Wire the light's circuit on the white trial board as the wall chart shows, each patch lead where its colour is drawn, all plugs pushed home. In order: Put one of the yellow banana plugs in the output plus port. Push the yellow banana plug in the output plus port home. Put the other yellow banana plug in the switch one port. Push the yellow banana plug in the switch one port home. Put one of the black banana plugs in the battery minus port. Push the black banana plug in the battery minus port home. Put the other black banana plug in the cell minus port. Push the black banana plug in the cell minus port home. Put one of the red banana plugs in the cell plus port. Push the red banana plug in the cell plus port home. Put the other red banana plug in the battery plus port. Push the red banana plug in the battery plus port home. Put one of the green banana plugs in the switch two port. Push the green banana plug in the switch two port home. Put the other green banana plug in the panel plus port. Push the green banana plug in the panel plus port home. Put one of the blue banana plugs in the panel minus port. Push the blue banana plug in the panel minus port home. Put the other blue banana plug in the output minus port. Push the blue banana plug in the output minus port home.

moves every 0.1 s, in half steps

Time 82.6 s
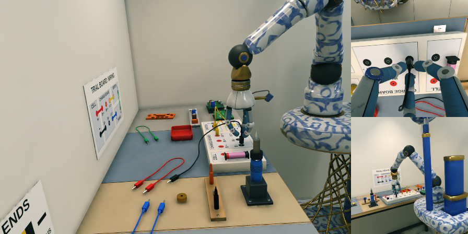C518 R544587467500600500442500419013t500487647i515509647m488507647e613482477

Ri495497500
Rm502498500
Ri496498500m501499500
R500506500t500503499i496497498m504497498
R500512500t500510495i488493492m513492492
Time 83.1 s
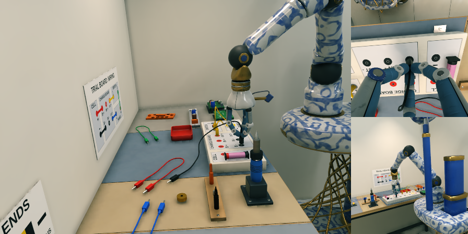C518 R544587467500600500442500419002t500491646i509505646m492504646e613482477

R500514500t500515491i482489487m520489486
R502518501t500508496i490494494m512493493
R503522500t500509496i489493493m513492492
R503524500t500510495i487493492m515492491
R503518500
